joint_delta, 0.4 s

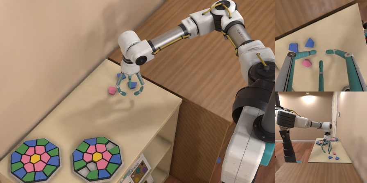R joints 78 58 -95 107 78 -77 -67, 551 -309 42, 0 0 -100, -47 88 0, 40, tips 0 -26 199, 23 13 199, -23 14 199. Torso joints 353. Base. Camera 54 676 1418, 26 -57 -78, -90 -43 1

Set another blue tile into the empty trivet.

R491519505434512517366501t500499500i500500500m501500500 B500500500
